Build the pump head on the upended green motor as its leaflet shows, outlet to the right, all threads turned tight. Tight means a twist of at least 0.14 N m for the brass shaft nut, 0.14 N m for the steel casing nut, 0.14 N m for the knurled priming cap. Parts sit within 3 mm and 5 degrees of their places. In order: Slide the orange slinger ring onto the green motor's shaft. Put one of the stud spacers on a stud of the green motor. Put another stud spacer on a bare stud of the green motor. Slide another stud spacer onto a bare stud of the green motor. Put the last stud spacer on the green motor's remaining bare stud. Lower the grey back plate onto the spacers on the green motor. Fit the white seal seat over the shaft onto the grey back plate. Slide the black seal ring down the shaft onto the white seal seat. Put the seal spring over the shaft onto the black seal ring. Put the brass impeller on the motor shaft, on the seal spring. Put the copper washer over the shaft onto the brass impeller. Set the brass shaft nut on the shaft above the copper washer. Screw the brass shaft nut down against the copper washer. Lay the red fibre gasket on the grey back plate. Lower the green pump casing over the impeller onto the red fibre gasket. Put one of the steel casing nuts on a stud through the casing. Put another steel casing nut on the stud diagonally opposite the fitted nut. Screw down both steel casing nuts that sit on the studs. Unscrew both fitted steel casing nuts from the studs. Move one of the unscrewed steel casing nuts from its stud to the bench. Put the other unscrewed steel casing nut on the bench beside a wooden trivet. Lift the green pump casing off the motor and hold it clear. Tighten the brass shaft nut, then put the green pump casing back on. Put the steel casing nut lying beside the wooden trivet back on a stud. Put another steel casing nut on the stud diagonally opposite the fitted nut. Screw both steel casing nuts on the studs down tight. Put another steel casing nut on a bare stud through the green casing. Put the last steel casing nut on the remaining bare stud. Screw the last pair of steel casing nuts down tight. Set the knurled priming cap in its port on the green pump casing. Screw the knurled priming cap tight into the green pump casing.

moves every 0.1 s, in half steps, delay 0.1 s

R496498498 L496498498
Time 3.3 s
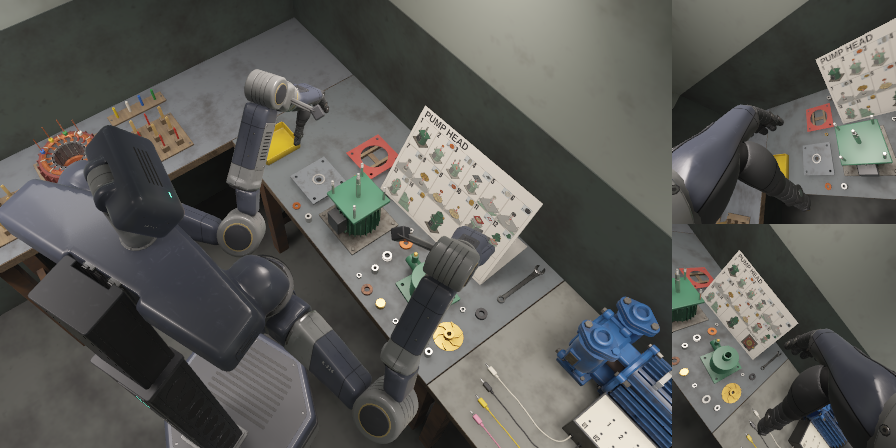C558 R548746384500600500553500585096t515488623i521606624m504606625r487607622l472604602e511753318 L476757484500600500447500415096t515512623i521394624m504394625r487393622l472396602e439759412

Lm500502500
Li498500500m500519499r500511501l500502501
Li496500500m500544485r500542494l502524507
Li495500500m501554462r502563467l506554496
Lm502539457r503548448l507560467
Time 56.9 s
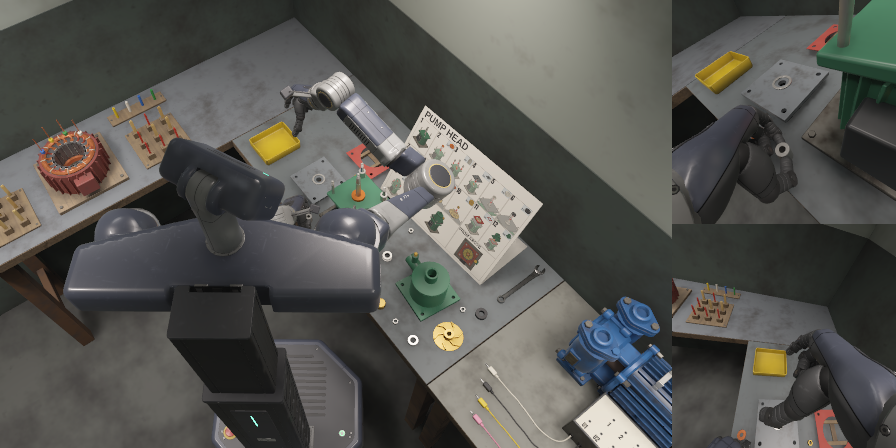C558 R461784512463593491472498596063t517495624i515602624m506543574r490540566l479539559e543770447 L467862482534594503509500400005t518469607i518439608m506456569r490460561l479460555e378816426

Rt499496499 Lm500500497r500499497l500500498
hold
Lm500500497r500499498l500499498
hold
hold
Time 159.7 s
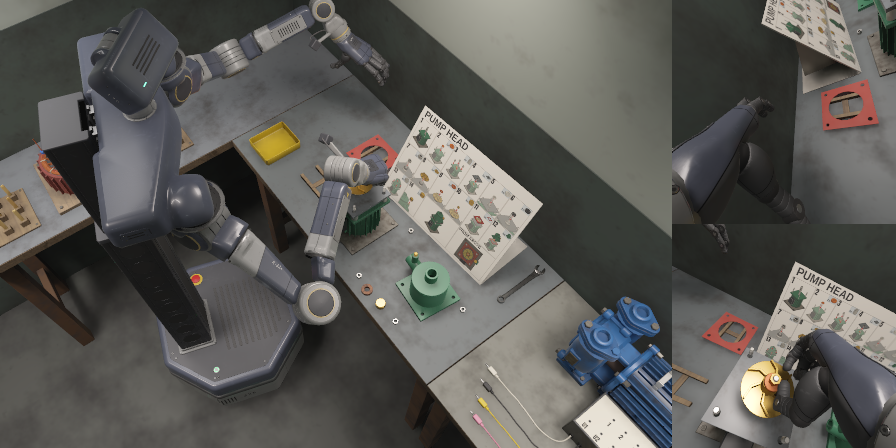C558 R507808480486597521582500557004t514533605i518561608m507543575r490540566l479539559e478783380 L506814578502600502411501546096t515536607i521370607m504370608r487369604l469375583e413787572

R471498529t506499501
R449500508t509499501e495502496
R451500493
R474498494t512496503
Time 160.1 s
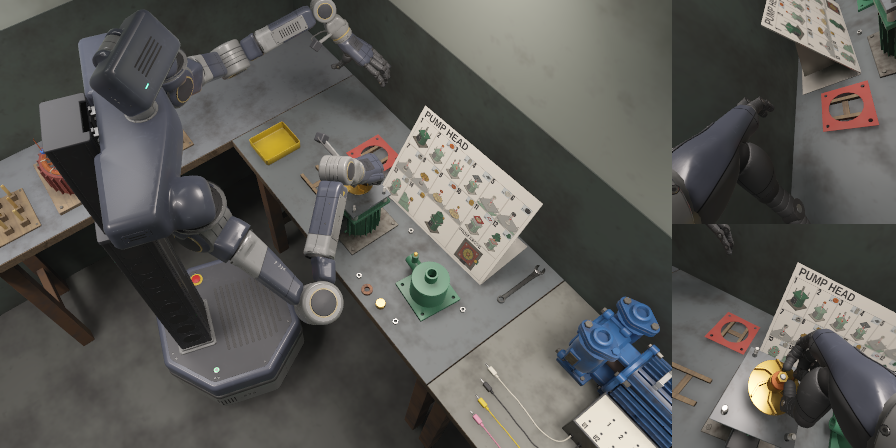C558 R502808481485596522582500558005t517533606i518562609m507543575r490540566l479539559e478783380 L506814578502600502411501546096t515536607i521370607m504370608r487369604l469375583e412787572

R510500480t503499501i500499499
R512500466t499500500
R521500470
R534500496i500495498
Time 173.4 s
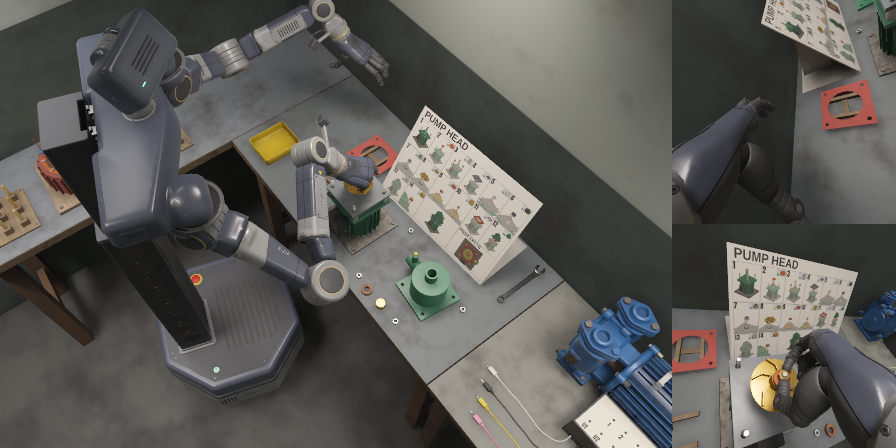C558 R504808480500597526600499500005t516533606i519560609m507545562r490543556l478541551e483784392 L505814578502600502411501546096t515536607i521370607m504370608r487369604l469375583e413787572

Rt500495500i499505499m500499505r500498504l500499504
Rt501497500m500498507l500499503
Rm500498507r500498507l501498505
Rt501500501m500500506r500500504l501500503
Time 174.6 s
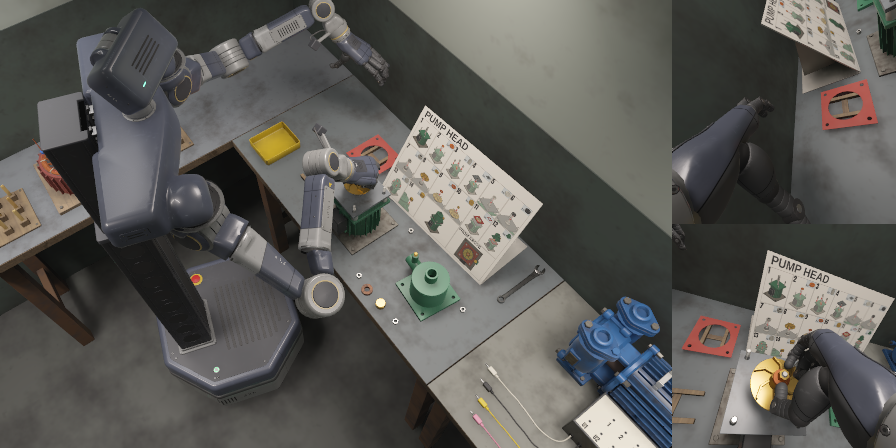C558 R504808480492597524594500534011t517529607i518565608m507543574r490540566l479539559e480783384 L505814578502600502411501546096t515536607i521370607m504370608r487369604l469375583e413787572

R500498500502464501500
R499498497502464501500
R499498497500464500500e498488484
R500498500500464500500
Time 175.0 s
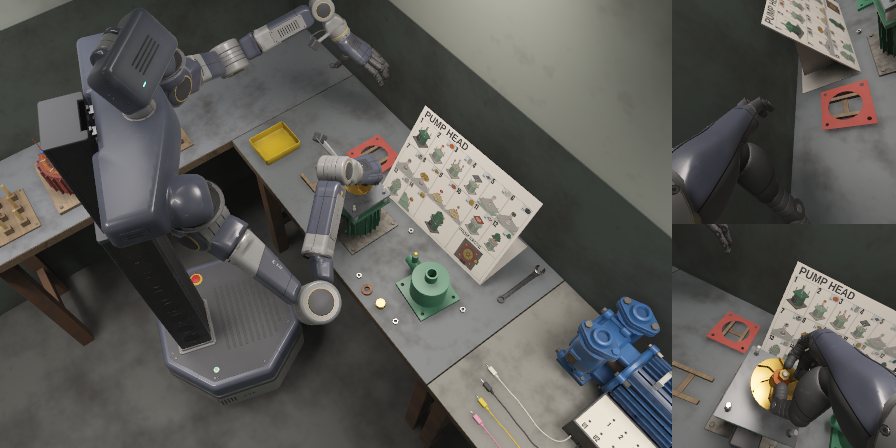C558 R504808480485597521581500558011t517529607i518565608m507543574r490540566l479539559e478782380 L505814578502600502411501546096t515536607i521370607m504370608r487369604l469375583e413787572

R500498500500466500500
R500498500500466500500
R500498500501464498500e504492500
R500498500503464499500
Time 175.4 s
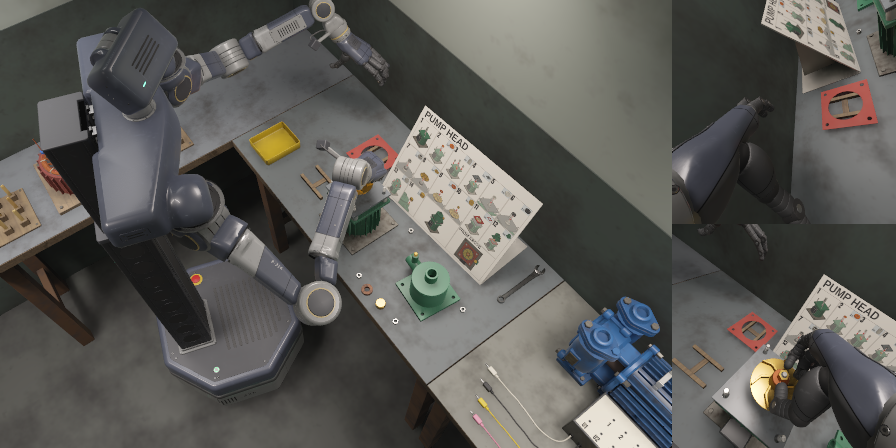C558 R504808481480597516563500578011t517529607i518565608m507543574r490540566l479539559e479779378 L505814578502600502411501546096t515536607i521370607m504370608r487369604l469375583e413787572

R498498499502464501500
R498498499500464500500
R498498499500466500500
R498498499500480500500
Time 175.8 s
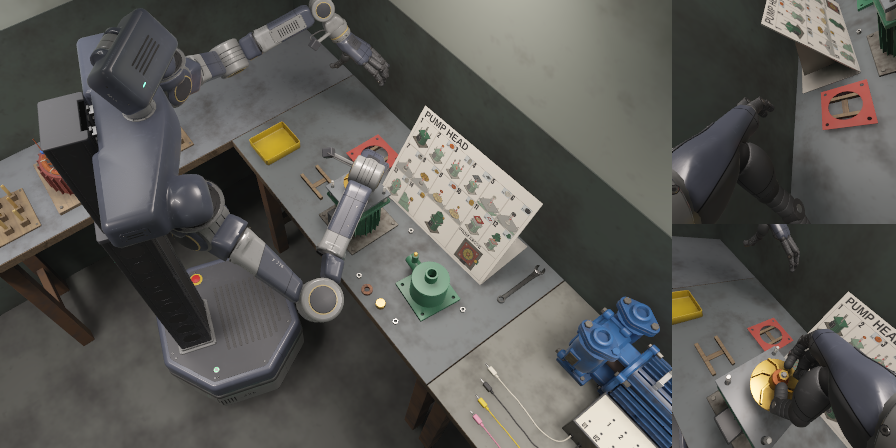C558 R504808481477597510540500592011t517529607i518565608m507543574r490540566l479539559e480778380 L505814578502600502411501546096t515536607i521370607m504370608r487369604l469375583e413787572

hold
hold
R499500497500500500500t500504500i500496500
Rt500505500i500495500
Ri500495500
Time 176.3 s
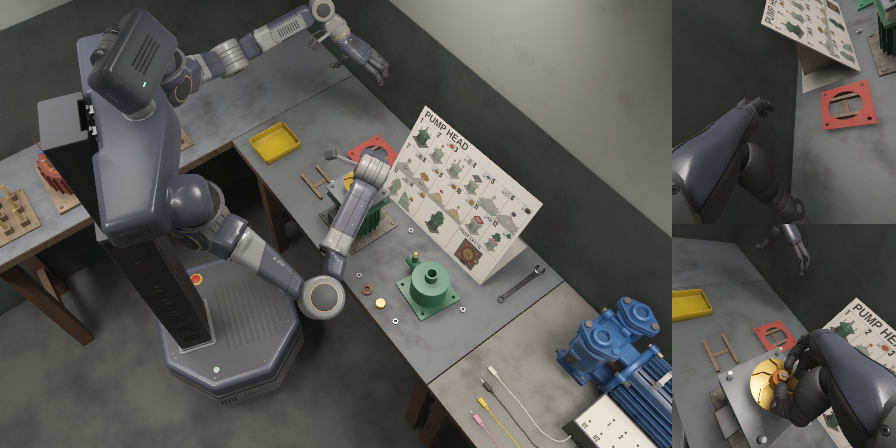C558 R504807481476597509534500594009t517529607i518564608m507543574r490540566l479539559e481778381 L505814578502600502411501546096t515536607i521370607m504370608r487369604l469375583e413787572

Ri501495500
Rt500502500i500497500
Ri500501500
Rt501503497i501495497r500500499
Rt502513492i503485491m500500497r500500497l501501498
Rt503521486i505477484
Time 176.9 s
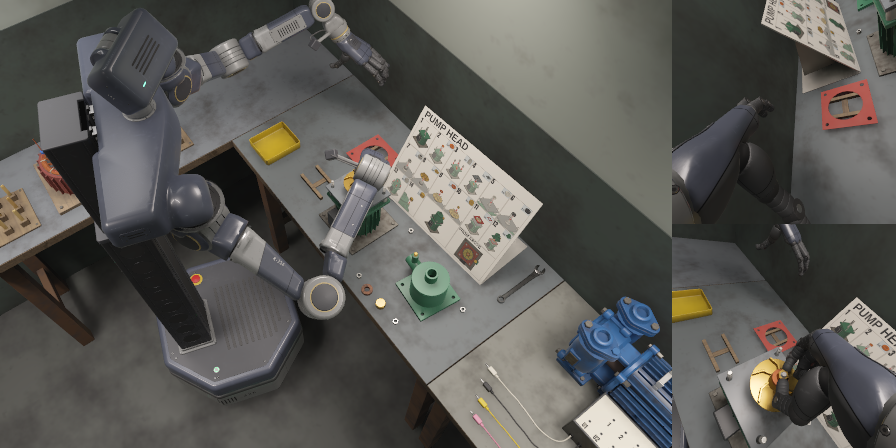C558 R504808481476597509534500594002t517534606i518559608m507543574r490540566l479539559e481778381 L505814578502600502411501546096t515536607i521370607m504370608r487369604l469375583e413787572

R496498498t503523485i505476482m500500497r500500497l501500497
Rt503524484i505475481m500500497r500500497l500500498
R496502498t503524483m500500497r500500497l500500498
R496504498500502500500m500500497r500500497l500500498
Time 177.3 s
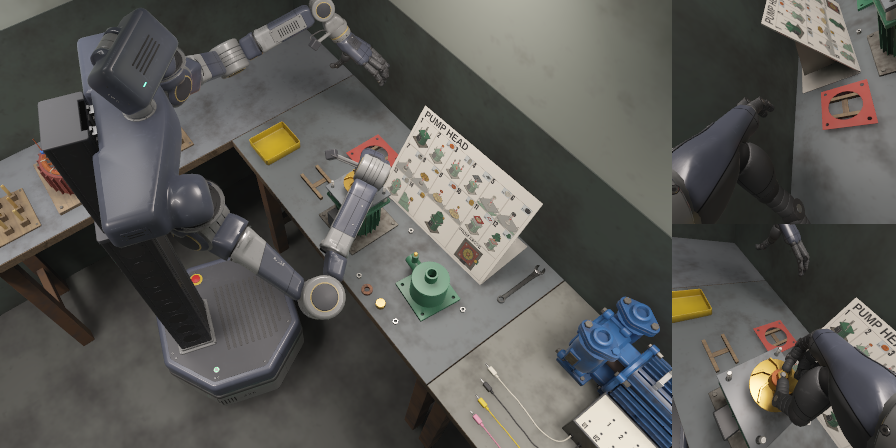C558 R505807481476597509534500594001t518535606i519559608m507543570r490540562l479539556e481778381 L505814578502600502411501546096t515536607i521370607m504370608r487369604l469375583e413787572

R497506497500516500500m500500497r500500497l501501498e497498492
R497506497500532500500
R497506497500538500500i506474480m500500497r500501498l500501498
R497506497500540500500
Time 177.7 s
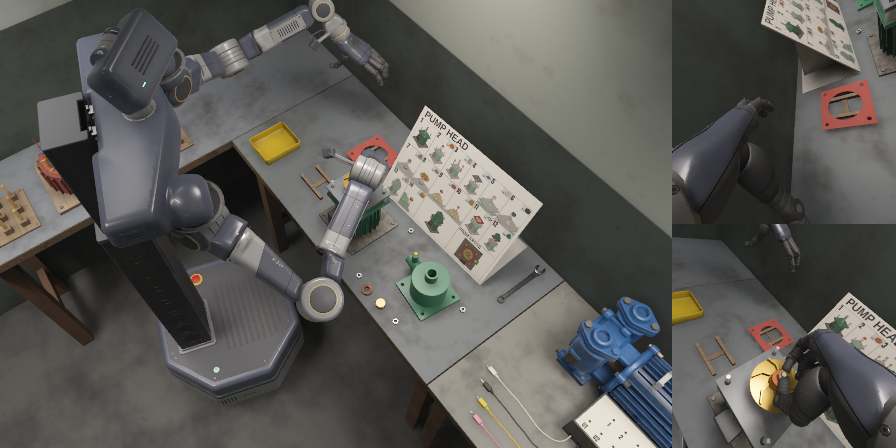C558 R504807481477597512545499589001t516536606i518559609m507543566r490540559l479540554e480778379 L505814578502600502411501546096t515536607i521370607m504370608r487369604l469375583e413787572

R497506497500538500500
R499506497499534502500t506524484i506474479m500501499r500501499l500501499
R499506497497532501500e501498498
R499506497498530499500
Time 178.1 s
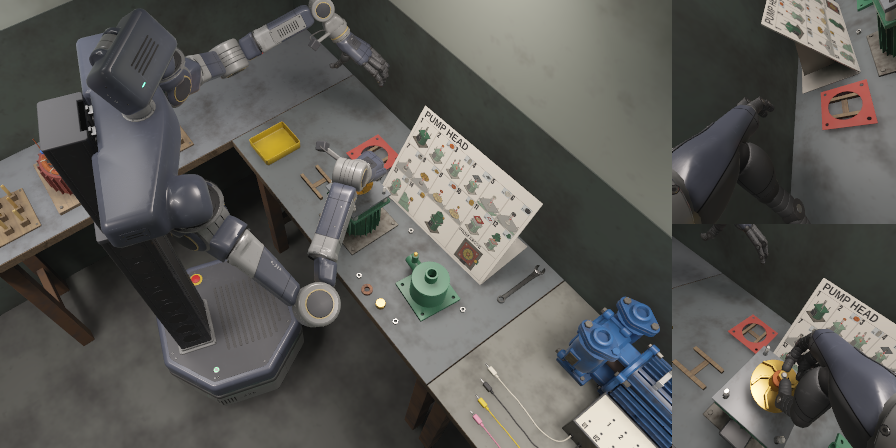C558 R504807481481596518567499574001t514535606i518559609m507544564r490541557l479541552e478779378 L505814578502600502411501546096t515536607i521370607m504370608r487369604l469375583e413787572

R499506497500520500500m500501499r499501499l500500499
hold
hold
R499506497497502501500
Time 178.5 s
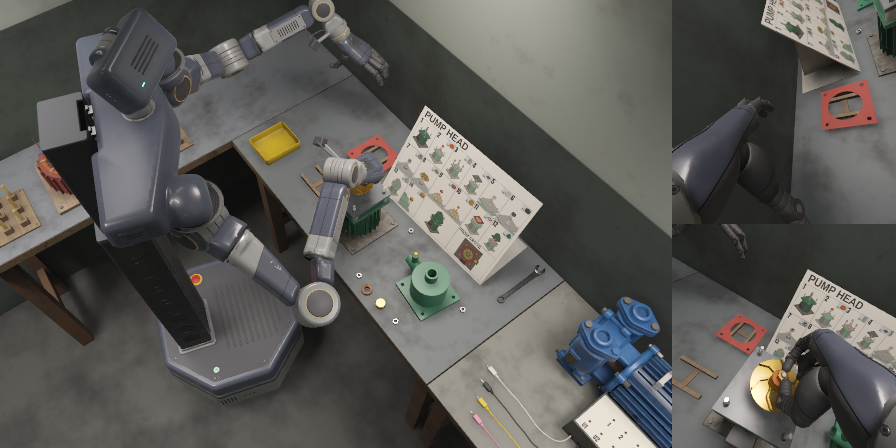C558 R504807481484596521576499565002t514535606i518559609m507545563r490542556l478542551e478779377 L505814578502600502411501546096t515536607i521370607m504370608r487369604l469375583e413787572

hold
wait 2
Rt508524484i506474478r500501500
hold
hold
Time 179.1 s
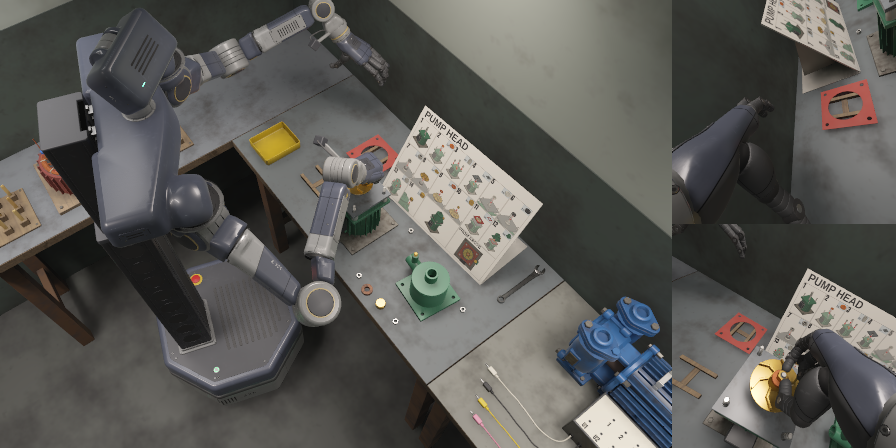C558 R504807480484597520576499564002t514535606i518559609m507545563r490543556l478542551e479779378 L505814578502600502411501546096t515536607i521370607m504370608r487369604l469375583e413787572

hold
hold
R496506498500504500500
hold
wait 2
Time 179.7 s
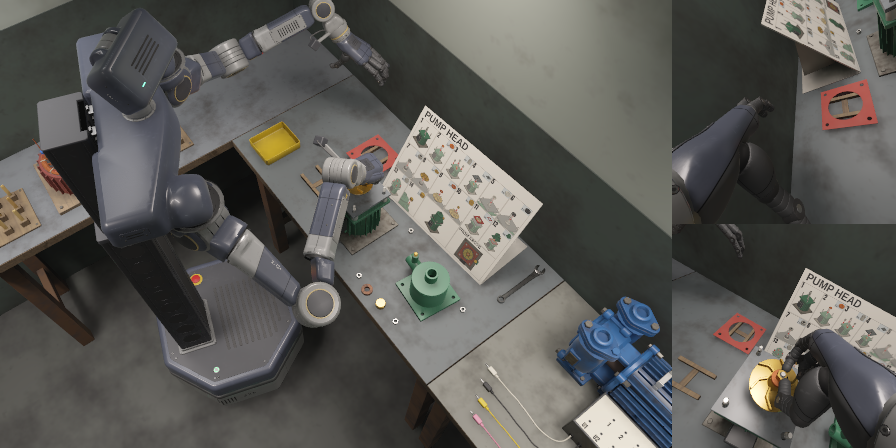C558 R504807480484597521577499563002t515535606i518559609m507545563r490543556l478542551e478779377 L505814578502600502411501546096t515536607i521370607m504370608r487369604l469375583e413787572

hold
Rt508524484
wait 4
R496506500497502501500
hold
hold
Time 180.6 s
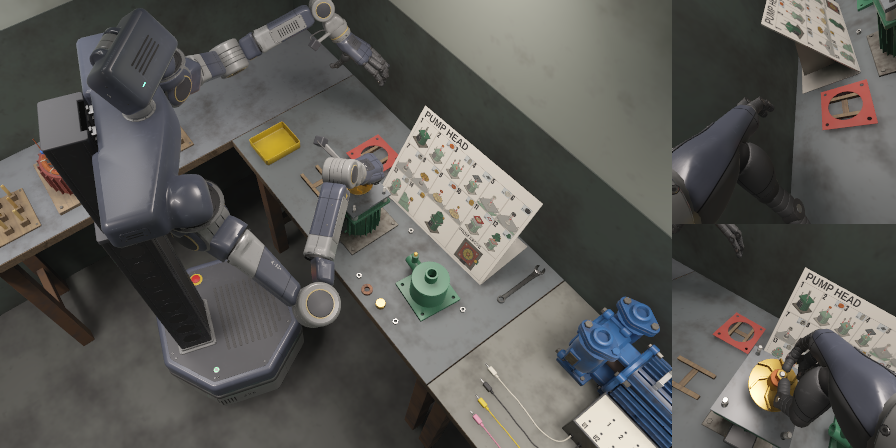C558 R505807480484597521578499563002t516535606i518559609m507545563r490543556l478542551e478779378 L505814578502600502411501546096t515536607i521370607m504370608r487369604l469375583e413787572

hold
R496506500500502500500
hold
hold
Rt507524485
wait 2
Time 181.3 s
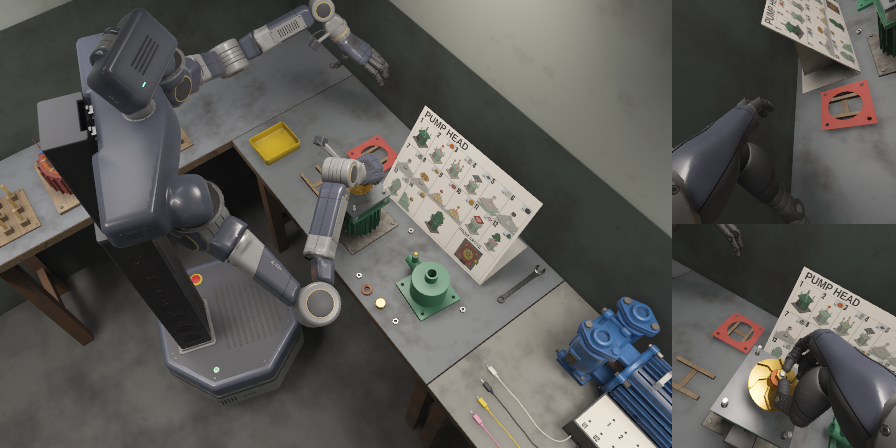C558 R505807480485597521578499562002t516535606i518559609m507545563r490543556l478542551e478779378 L505814578502600502411501546096t515536607i521370607m504370608r487369604l469375583e413787572

hold
R495506502499502502500
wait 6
R495506502500502500500
hold
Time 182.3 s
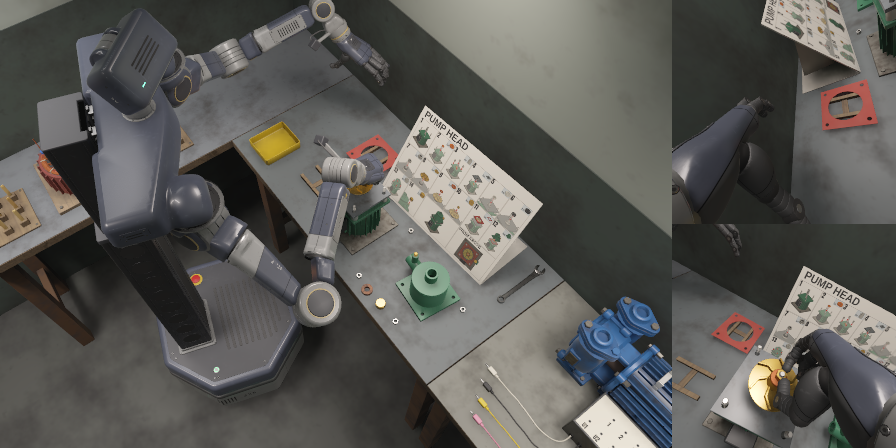C558 R505807480484597521579499562002t516535606i518559609m507545563r490543556l478542551e478779378 L505814578502600502411501546096t515536607i521370607m504370608r487369604l469375583e413787572

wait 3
Rt508524486i507474478
R495506502498502499500
hold
hold
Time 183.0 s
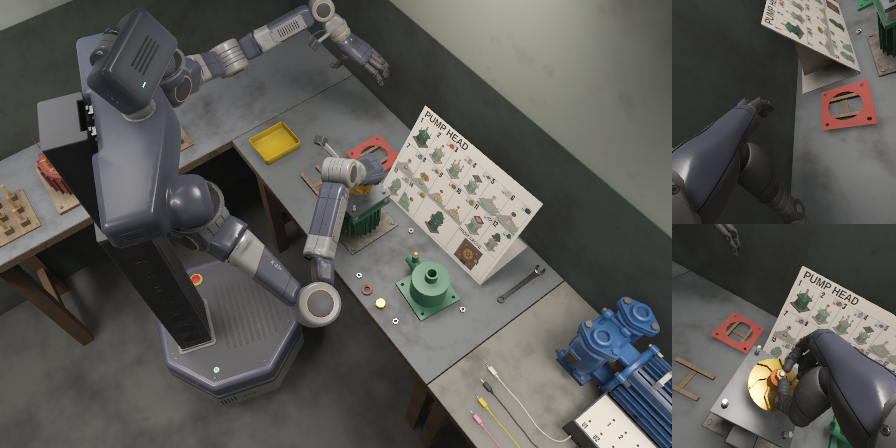C558 R505808480485597521579499561002t517535606i518558608m507545563r490543556l478542551e478779378 L505814578502600502411501546096t515536607i521370607m504370608r487369604l469375583e413787572

hold
hold
R495504502499502502500
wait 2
Rt504513494i503485491 L505522478500506500500t500498501i500503502r500502502l501502502
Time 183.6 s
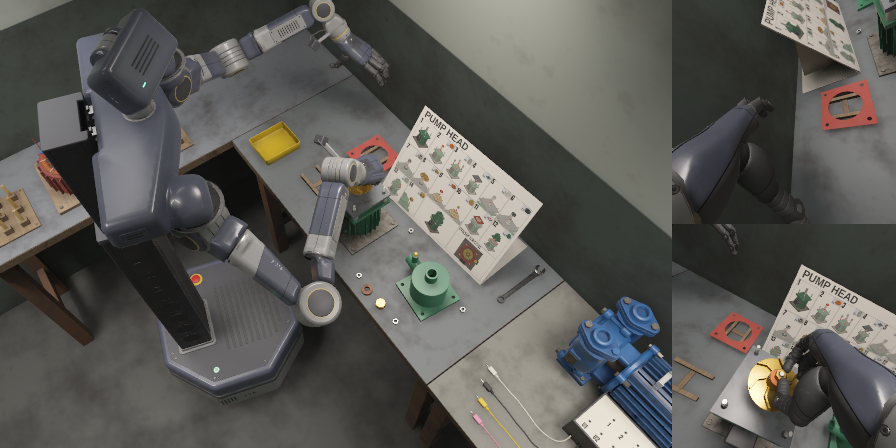C558 R505808480485597521580500560002t517535606i518558608m507545563r490543556l478542551e479779378 L505814578502600502411501546096t515536607i521370607m504370608r487369604l469375583e413787572

Rt500501500i500499500 L512544453500514500500t500495503i500505503m500502501
Rt500499500i500502500 L517560438499520502500t500498501i500502501m500500501
Rt500497500i499503500 L517566431499524502500t500496503i500503501m500502501
R495490502t500495501i499504500 L518568430498524499500t500492506i500505503m500503502
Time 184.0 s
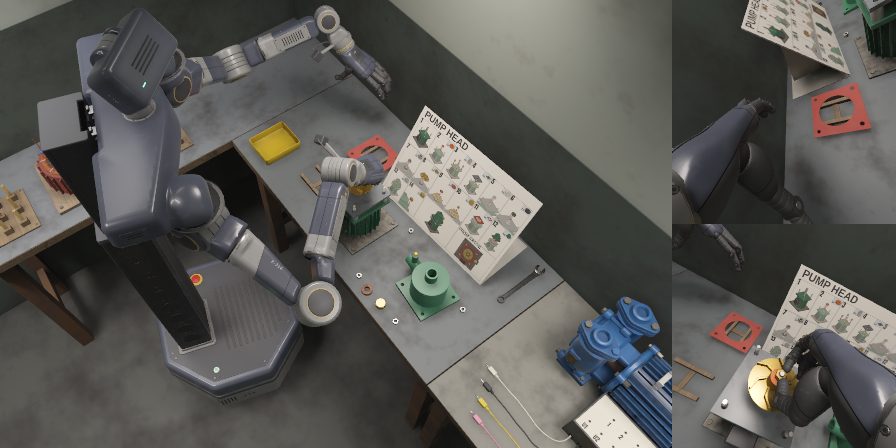C558 R505808480485597521580500560003t517534606i518559608m507545563r490543556l478542551e479779378 L508822570501600502416500554096t515533608i521374609m504371609r487371606l470377586e415790569

R497476497t500493500i499508499m500499503r500499502l500499501 L519568428498524499500t500491506i500505503e526514474
R500472478498508499500t500496500i499506499m500499506r500498504l501497503 L519568428499524502500t500502499i500497499m500499500
R504474458498516499500m500500506r500499503l501498505 L519568428500524500500t500508495m500499500l500500501
R507482436496524500500m500500506r500499506e483488463 L519568428498524499500m500499500
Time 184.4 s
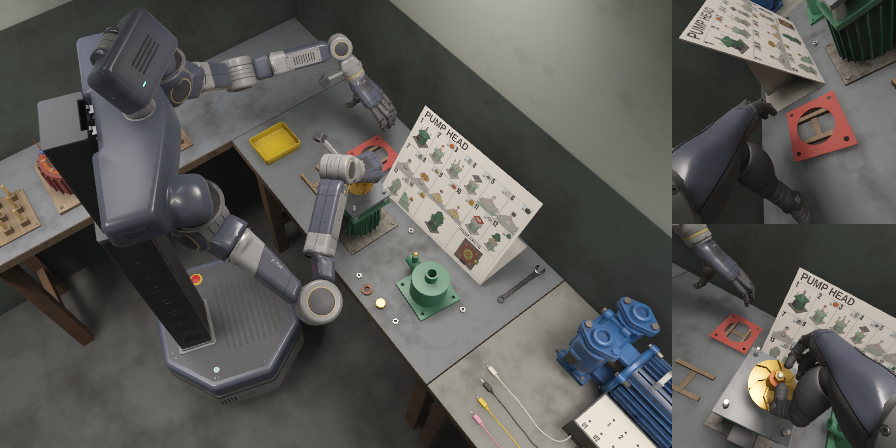C558 R504804479485597520581500558013t517527606i517567608m507544566r490542558l478540552e479777377 L513837555500600501427500569096t515527613i521377612m504373610r487371606l470377585e420794563

R508488421495532502500i500499500m499499505l500500502e475488455 L519564432500522500500l500499500
R510492416493534501500m499499504r500499505l500501503e469492453 L514552443500518500500t500501499i500499499
R511492414493534501500r500500502e466496456 L509540456500514500500
R509494415493534501500r500500502l500500502e466494460 L503522476500508500500
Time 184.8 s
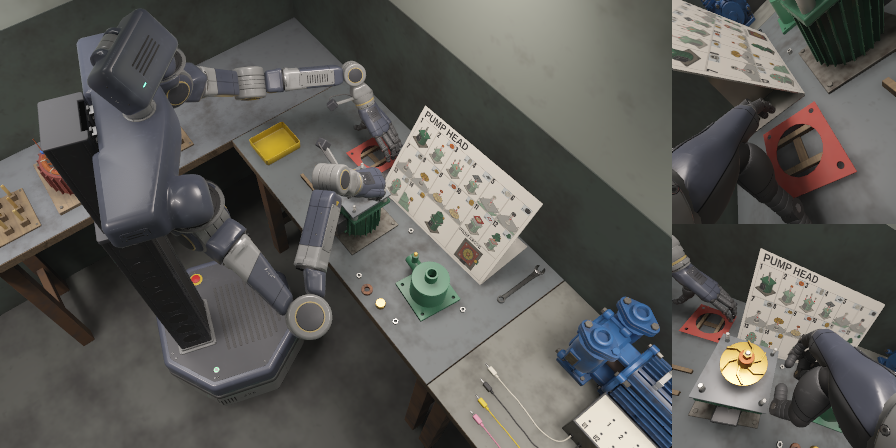C558 R507802463489597520592502539013t517527606i517567608m506543573r490540564l478539557e473775368 L517851540500600500440500580096t515534608i521373609m504372610r487371606l470377586e428796555

R508494417493534501500m500500501e466492460 Ll500499499
R508492417493534501500l501500501
R510492416493534501500l501500501
R510492416493534501500
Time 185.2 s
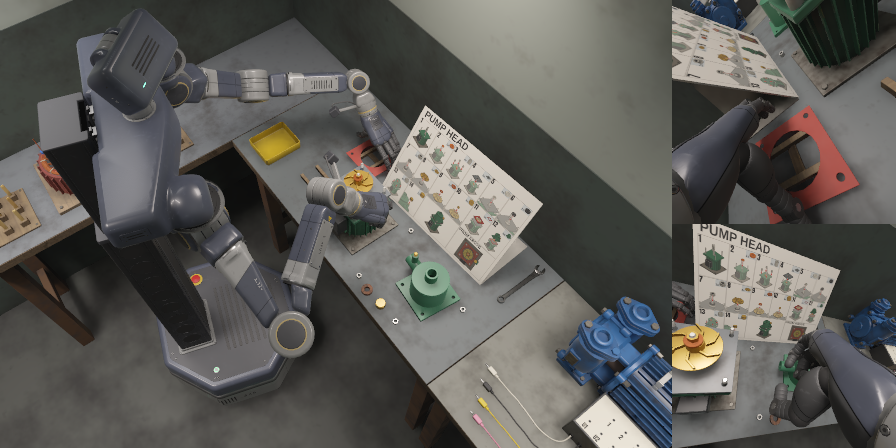C558 R510800444493598518599505514013t517527606i517567608m506543574r490540566l478539559e465774359 L518854537500600500443500582096t515534608i521372609m504372610r487371606l470377586e430796553

R509494419493532501500e470486473
R508494432494526500500
R505496450496520500500
R501496472497512501500
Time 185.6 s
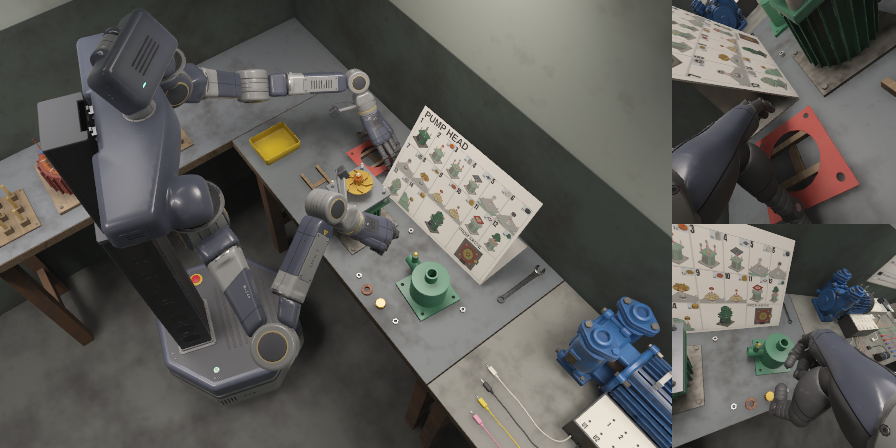C558 R512799427496599515599505490013t517527606i517567608m506543574r490540566l479539559e458773353 L518854537500600500443500582096t515534608i521372609m504372610r487371606l470377586e429796553

R499498491498504499500
hold
hold
hold
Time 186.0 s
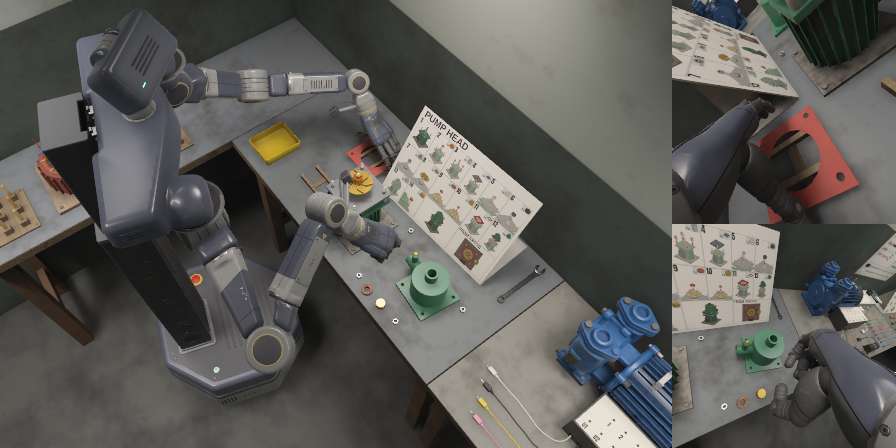C558 R513799423497599514599505485013t517527606i517567608m506543574r490540566l479539559e456773352 L518854537500600500443500582096t515534608i521372609m504372610r487371606l470377586e430796553

hold
R497498503 L497498501
hold
hold
L497500501
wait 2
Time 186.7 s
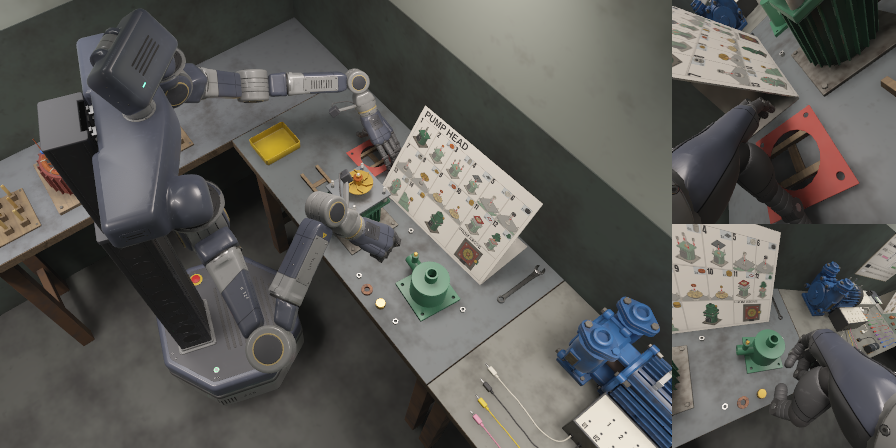C558 R513799424497599514599505485013t517527606i517567608m506543574r490540566l479539559e457773352 L518854537500600500443500582096t515534608i521372609m504372610r487371606l470377586e429796554

L499514502496500498500
L498530504495500496500
L497532501
L498524499
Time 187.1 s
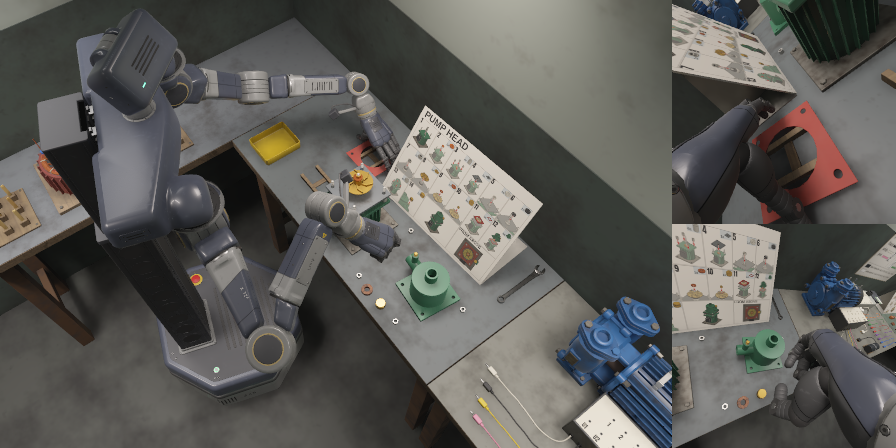C558 R513799424497599514599505485013t517527606i517567608m506543574r490540566l479539559e457773352 L518859538501600498443502582096t515534608i521372609m504372610r487371606l470377586e430796552

L498510499498500499500
L497502501
hold
Lt500497503i500504503m500504503r500504503l501504504
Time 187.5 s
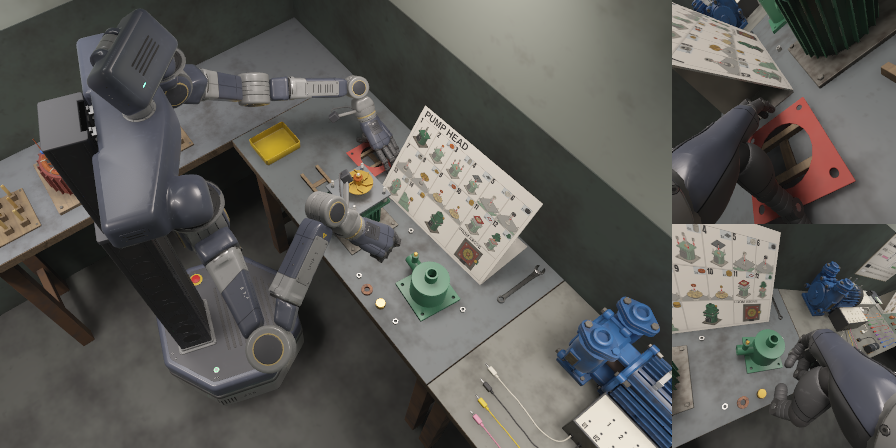C558 R513799424497599514599505485013t517527606i517567608m506543574r490540566l479539559e457773352 L518861538502600497443503582096t515534608i521372609m504372610r487371606l470377586e430797551

Lt500495505i500505504m500505504r500505504l501505505
Li500504504m500505504r500504504l501504504
Lt500497503i500504504m500505504r500504504l501502502
Lt500498501i500505504m500505504r500505504l501502502
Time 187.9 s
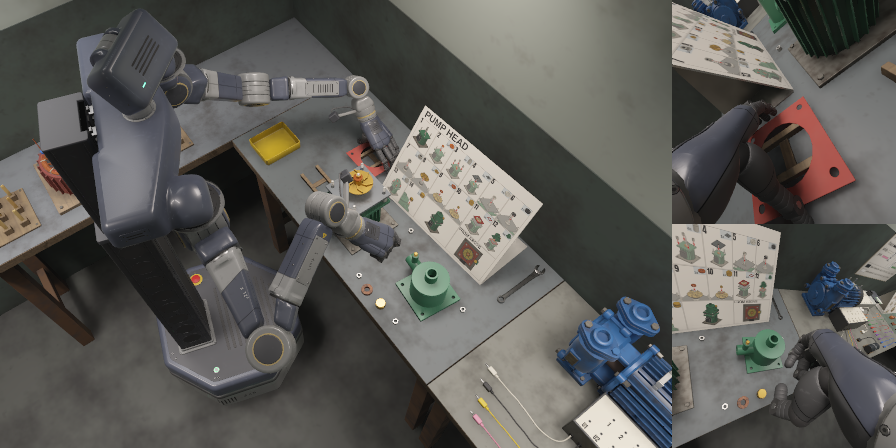C558 R513799424497599514599505485013t517527606i517567608m506543574r490540566l479539559e457773352 L518861538502600497443503582096t515530613i521377613m504377615r488376610l471382591e430797551

Lt500498501i500506504m500505504r500506504l501502503
Lt500497501i500506504m500505503r500506504l500502503
Lt500496502i500501500m500505503r500505503l500504504
Lt500502499m500505503r500505503l500505504
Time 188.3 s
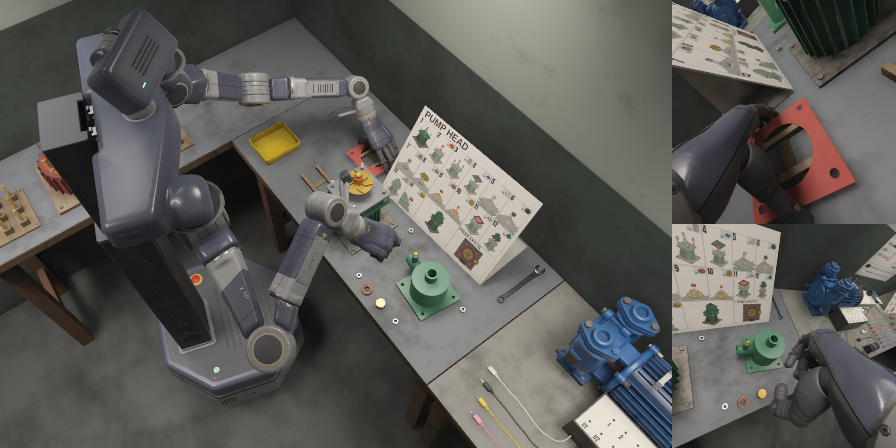C558 R513799424497599514599505485013t517527606i517567608m506543574r490540566l479539559e457773352 L518861538502600497443503582096t515527614i521382617m504384619r488383616l472385594e430797551

Lt500499501i500503502m500500499r500501500l500506505
Lt499495503i500505503m500500499
Lt499492503
Lt499494502i500505502m500502501l500502501
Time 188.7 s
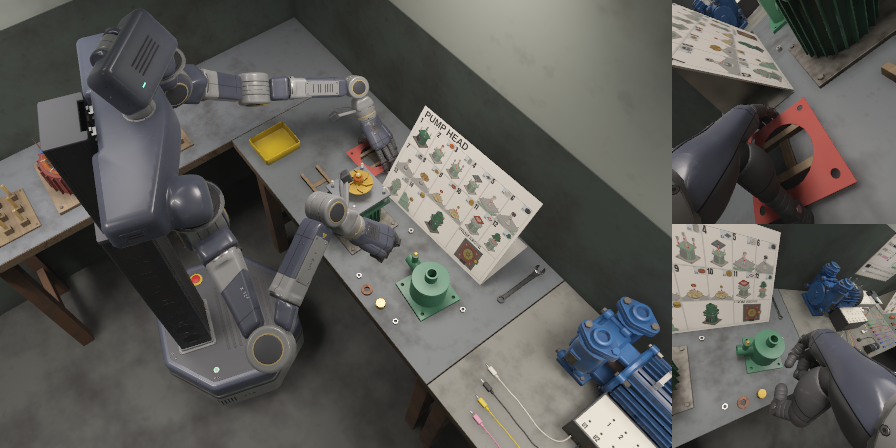C558 R513799424497599514599505485013t517527606i517567608m506543574r490540566l479539559e457773352 L518861538502600497443503582096t516525616i521383618m504384619r487383616l472391599e430797551

Lt499497501i500507503m500503502
Lt498499500i500507503
Lm500504501
hold
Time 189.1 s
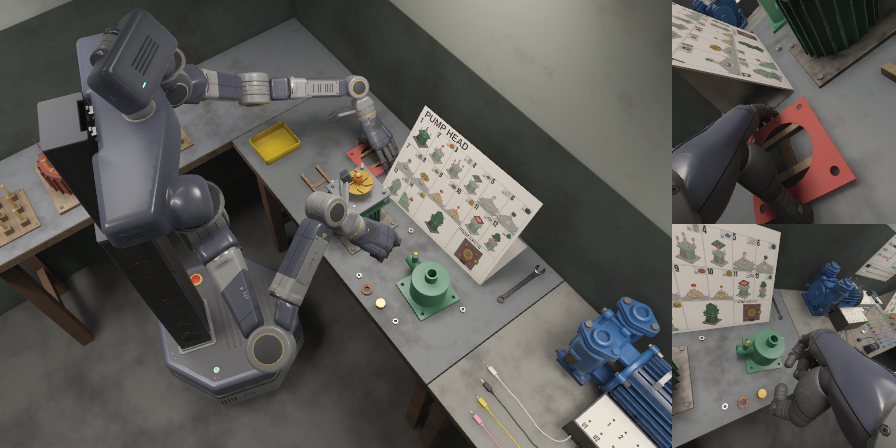C558 R513799424497599514599505485013t517527606i517567608m506543574r490540566l479539559e457773352 L518861538502600497443503582096t516522617i521382617m504383620r487382615l472392600e430797551

hold
hold
Lt498500500
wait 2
Rt500499501i500501502m500501501 Li500508504r501503501
Rt501493509i499509511m500501512
Rt502480517i501522517m499513534
Rt500470515i505532512m499544546 Li500507503r500502501
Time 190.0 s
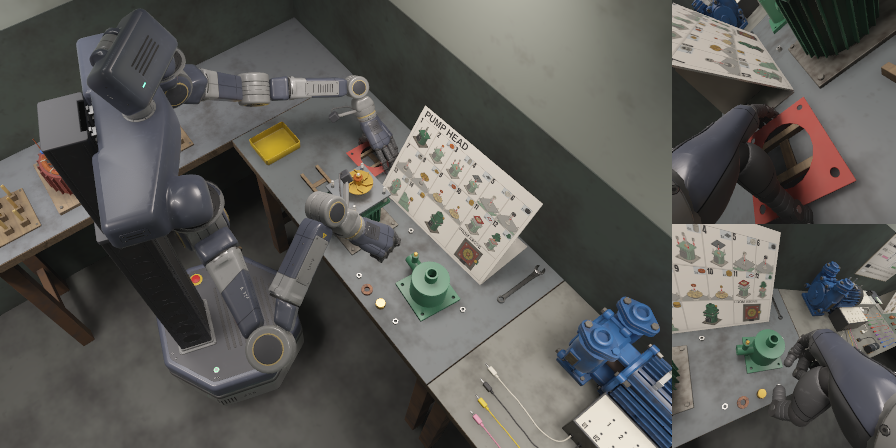C558 R513799424497599514599505485021t518523613i516574617m506543583r490540566l479539559e457773352 L518861538502600497443503582096t516524616i521382618m504384620r488383615l472392600e430797551

Rt498470506i505525504m501557535
Ri505511500m501540514
Rt498491498i503505499m501523501
hold
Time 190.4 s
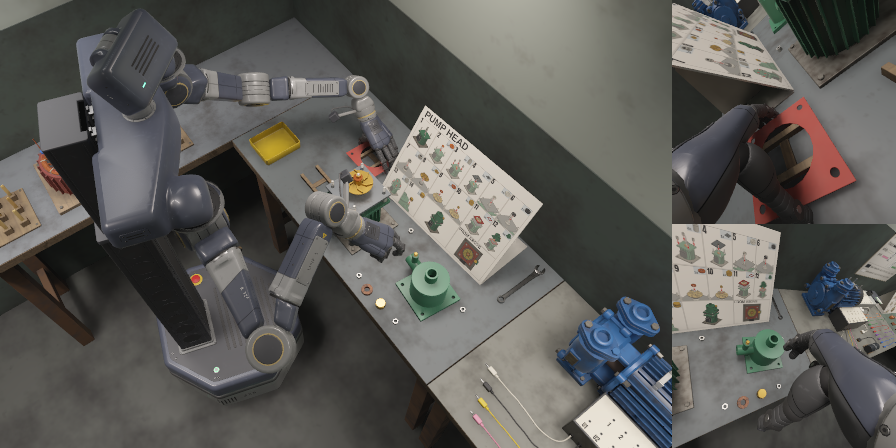C558 R513799424497599514599505485096t516490623i523603625m506598626r490540566l479539559e457773352 L518861538502600497443503582096t516524616i521382618m504384620r488383615l472392600e430797551

hold
hold
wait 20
L497464501
L497426501
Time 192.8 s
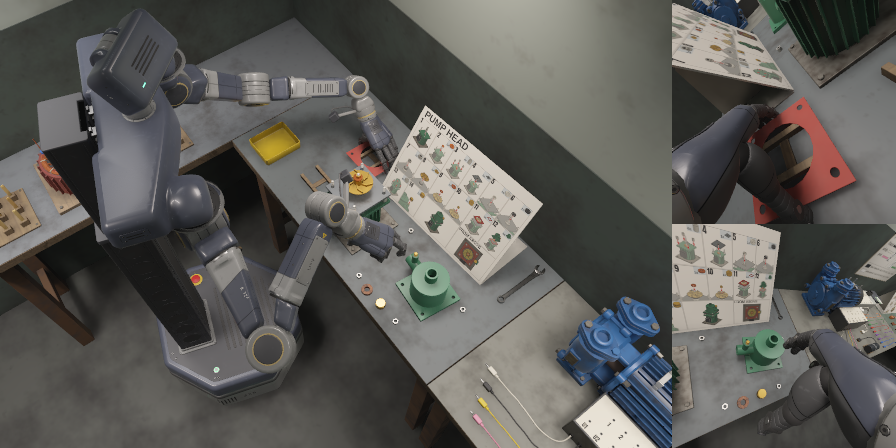C558 R513799424497599514599505485096t515488623i524605624m506606625r490540566l479539559e457773352 L518861538502600497443503582096t516524616i521382618m504384620r488383615l472392600e430797551

R497498501 L498402499e492482529
L498394499e496472531
L497390501
L497390501500500500500
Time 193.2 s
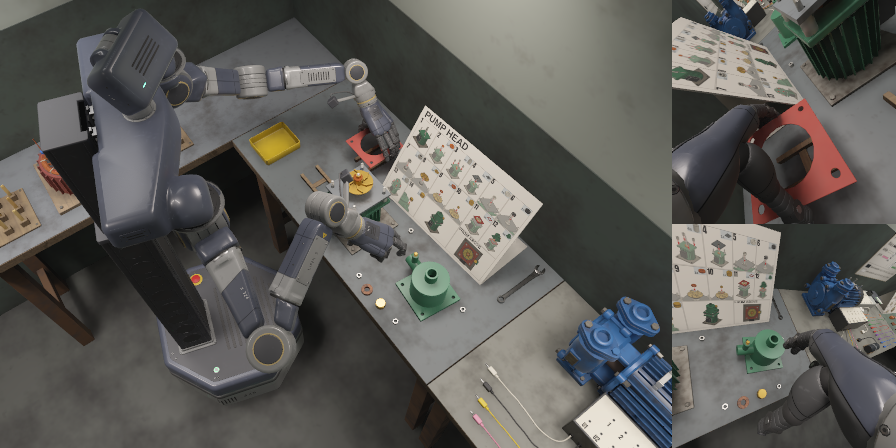C558 R513799424497599514599505485096t515488623i524605624m506606625r490540566l479539559e457773352 L518842538502600497442503582096t515524616i521383618m504384620r488383615l472392600e428794557

L498390499
L496390498
L494394487e517458516
L490400470e516460513
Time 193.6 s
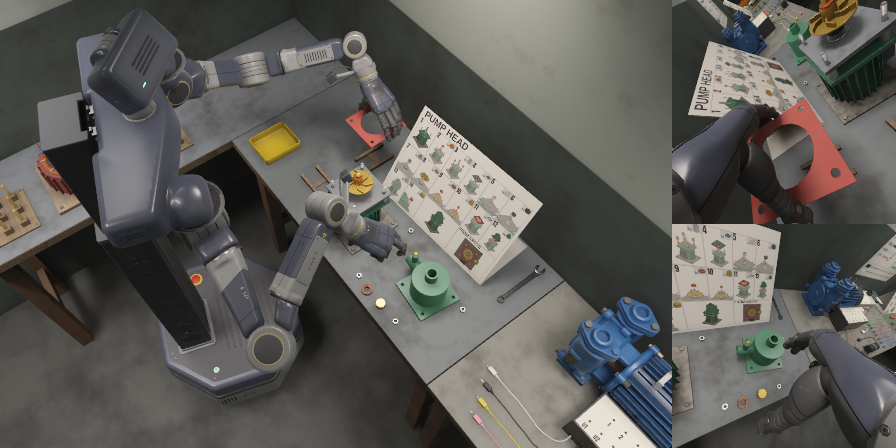C558 R513799424497599514599505485096t515488623i524605624m506606625r490540566l479539559e457773352 L518818538502600498442503582096t515524616i521383618m504384620r488383615l472392600e430787561

L484420444
L477444419
L473470403501500503500t499499500i499507503m501504501r500503501
L472488398
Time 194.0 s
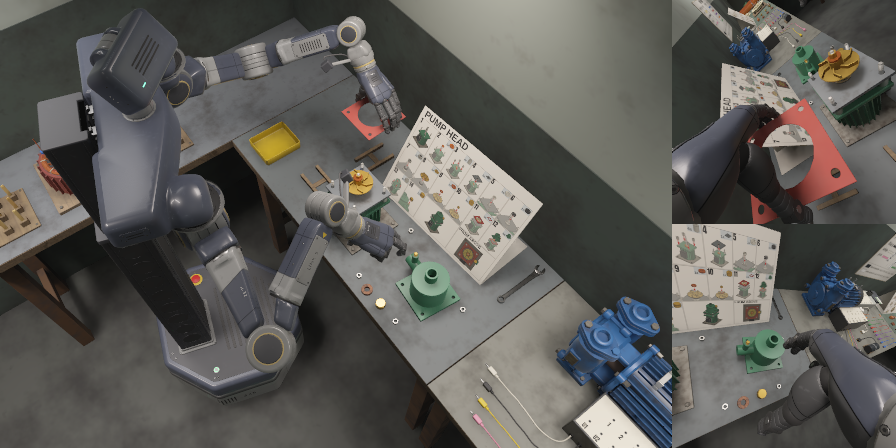C558 R513799424497599514599505485096t515488623i524605624m506606625r490540566l479539559e457773352 L515801526502600498442503582096t515524616i521383618m504384620r488383615l472392600e432782563

L471498395e513510479
L471500395500500500500
L471500395
L471502395
